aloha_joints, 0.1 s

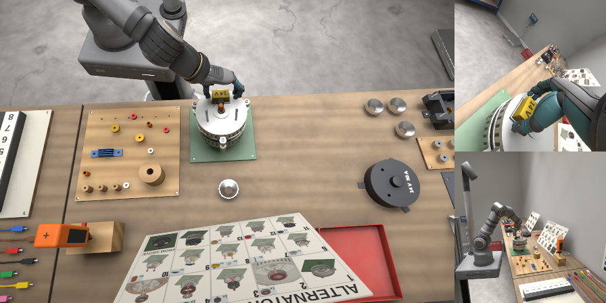R joints 10 26 63 113 13 32 -65, 291 361 147, 1 2 -100, -18 98 1, 57, tips 13 4 104, 18 73 105, 3 74 105. Torso joints 570. Base. Camera 642 403 674, -35 -2 -94, -10 100 1
[0.180, 0.449, 1.100, 1.964, 0.233, 0.560, -1.140, 0.71, 0.013, 0.004, 0.104, 0.018, 0.073, 0.105, 0.003, 0.074, 0.105, 0.570, 0.000, 0.000, 0.000]

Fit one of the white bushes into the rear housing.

[0.202, 0.422, 1.122, 1.948, 0.248, 0.597, -1.135, 0.71, 0.013, 0.004, 0.104, 0.018, 0.073, 0.105, 0.003, 0.073, 0.105, 0.570, 0.000, 0.000, 0.000]
